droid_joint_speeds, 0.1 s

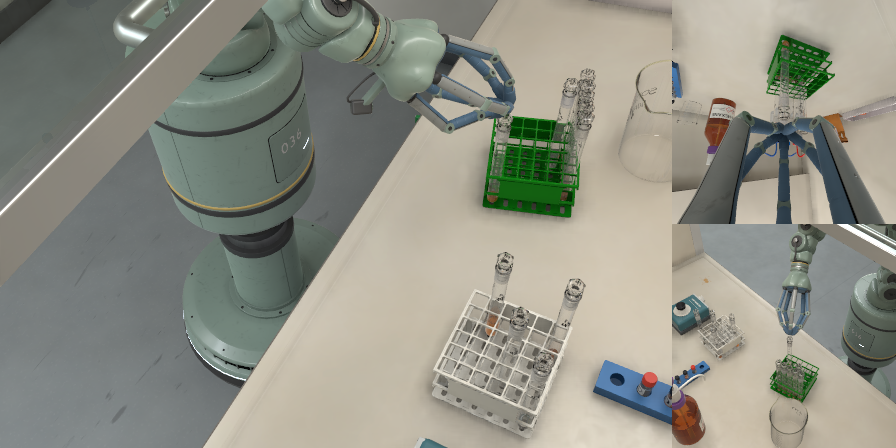R joints 50 3 -15 28 -95 -27 26, 521 -61 203, 62 48 -63, 5 77 64, 3, tips 0 -8 191, 4 -1 190, 5 6 192, -4 5 192, -6 -2 191. Torso joints 100. Camera 728 -779 894, -35 52 -78, 88 48 -7

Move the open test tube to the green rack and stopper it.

[0.61, 0.07, 0.12, -0.10, -0.38, -0.18, -0.29, 0.82, 0.000, -0.015, 0.001, 0.017, -0.006, 0.000, 0.012, 0.014, 0.004, -0.007, 0.013, -0.001, -0.018, -0.006, 0.001, 0.001]
